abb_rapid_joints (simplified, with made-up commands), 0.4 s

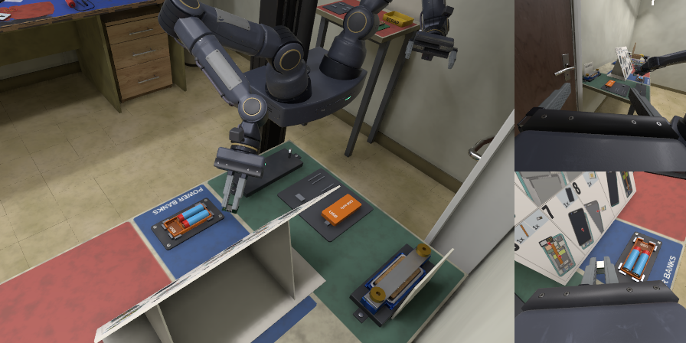R joints 108 47 78 114 48 -50 92, 364 -632 69, 44 -63 -64, -82 -57 -1, 13. L joints 14 11 0 135 89 64 28, 392 79 246, 44 -89 -7, -90 -44 0, 110. Torso joints 501. Camera 782 -969 690, -51 51 -69, 65 76 7
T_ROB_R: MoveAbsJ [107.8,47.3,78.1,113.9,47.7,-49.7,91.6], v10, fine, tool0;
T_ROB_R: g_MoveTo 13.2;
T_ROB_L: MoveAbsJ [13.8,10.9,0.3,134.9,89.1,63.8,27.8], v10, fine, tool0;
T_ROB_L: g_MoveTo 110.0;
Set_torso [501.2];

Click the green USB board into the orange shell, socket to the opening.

T_ROB_R: MoveAbsJ [99.7,51.4,71.9,97.7,52.4,-66.8,101.0], v300, fine, tool0;
T_ROB_R: g_MoveTo 6.8;
T_ROB_L: MoveAbsJ [13.8,10.8,0.3,134.9,89.1,63.8,27.9], v10, fine, tool0;
